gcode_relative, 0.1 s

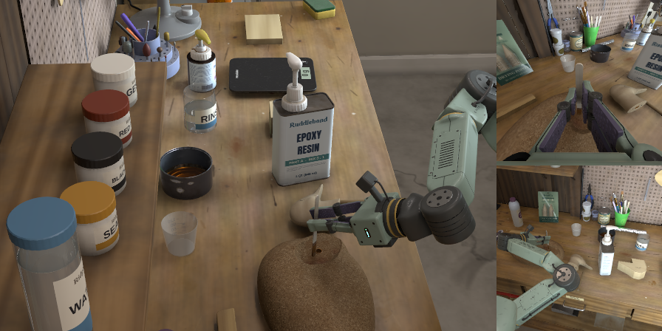R 757 -63 1048, 72 -53 -46, -59 -80 -1, 8. Base. Camera 952 1031 1980, -5 -80 -59, -100 7 0

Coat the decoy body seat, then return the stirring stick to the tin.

G91 G1 X-6.4 Y0.2 Z0.0 A0.0 B0.0 C0.0 S0.0
